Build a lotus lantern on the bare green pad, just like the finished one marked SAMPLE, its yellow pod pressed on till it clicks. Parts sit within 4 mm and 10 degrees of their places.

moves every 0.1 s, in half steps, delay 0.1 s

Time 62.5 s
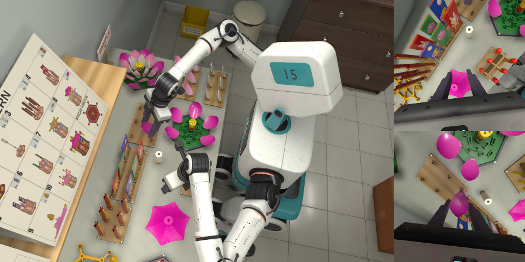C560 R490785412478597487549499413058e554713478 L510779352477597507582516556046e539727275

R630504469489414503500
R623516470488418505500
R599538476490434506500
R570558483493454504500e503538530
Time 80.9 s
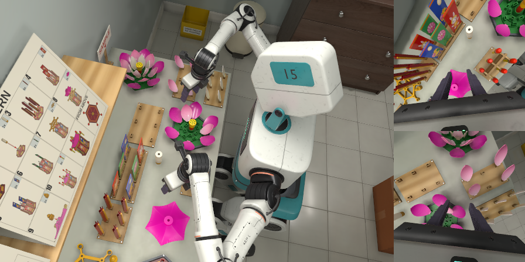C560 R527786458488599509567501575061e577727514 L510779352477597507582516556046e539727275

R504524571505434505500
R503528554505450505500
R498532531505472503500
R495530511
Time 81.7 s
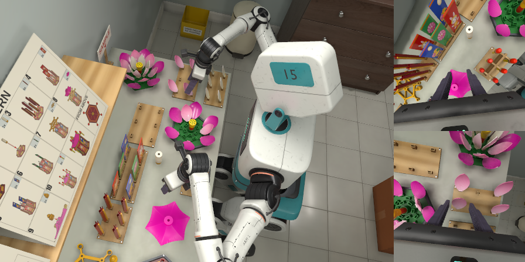C560 R528795475479598504519500598061e595737525 L510779352477597507582516556046e539727275

R498510500
R496520499
R496524501
R496524501
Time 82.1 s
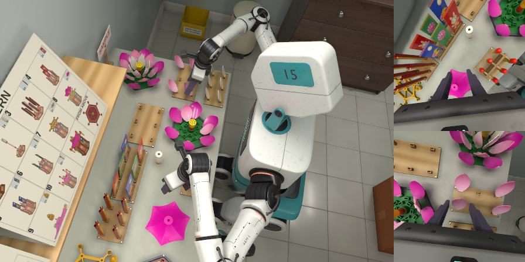C560 R527797475479598504519500598061e595738525 L510779352477597507582516556046e539727275

R496518501
R498512500500500500460
R500506500500500500460
R500502500500500500460
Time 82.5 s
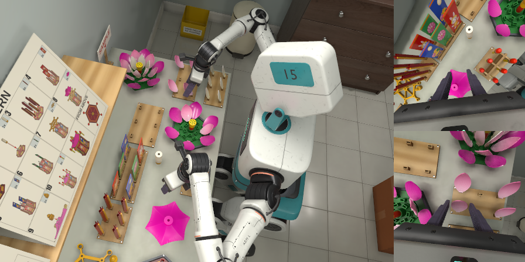C560 R527801475480598504519500598061e594739525 L510779352477597507582516556046e539727275

hold
R500500500500500500460
R500500500500500500490
R500496500500500500490
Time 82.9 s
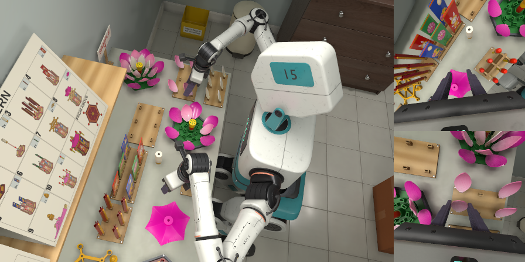C560 R527802475480598504519500598050e595740525 L510779352477597507582516556046e539727275

R498480500500500500490
R497460497
R491434477e480464489
R485412453500500502500
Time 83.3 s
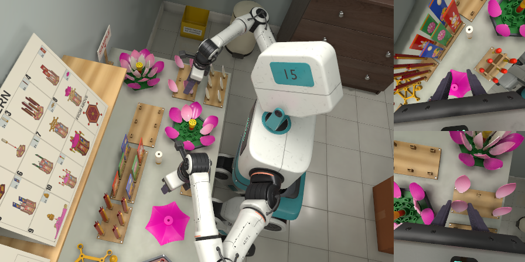C560 R526796475479598504519500598050e594738525 L510779352477597507582516556046e539727275

R478414424501500502500
R476428401501500502500
R473442388501500502500
R472458383499500504500e422450426
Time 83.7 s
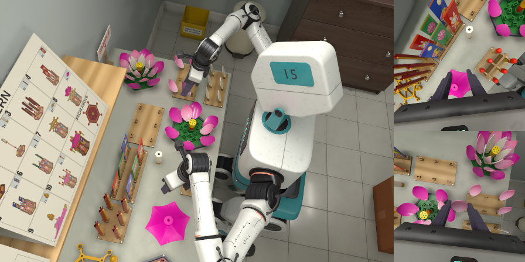C560 R521778457478597505519499598050e581727516 L510779352477597507582516556046e539727275

R474492386499500506500e430464426
R477530397e435488432
R482572427
R488596460
